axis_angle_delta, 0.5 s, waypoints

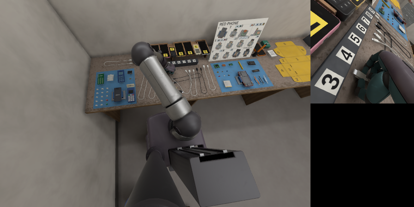R 592 -64 -5, 0 -1 -100, -2 -100 1, 3, tips 18 34 105, 18 60 107, 6 43 71, -10 40 64, -21 39 57. Base. Camera -2 147 793, 36 -5 -93, -13 -99 0

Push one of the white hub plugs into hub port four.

position: 0.0 0.1 -0.3; rotation: 1.00 -0.02 0.00 0.4; gripper: 0.0; thumb: 0.1 1.1 -0.4; index: 0.2 -1.2 -0.5; middle: 0.0 0.0 -0.5; ring: 0.0 0.0 -0.5; little: 0.0 0.1 -0.4
base: 0.0 0.0 0.0
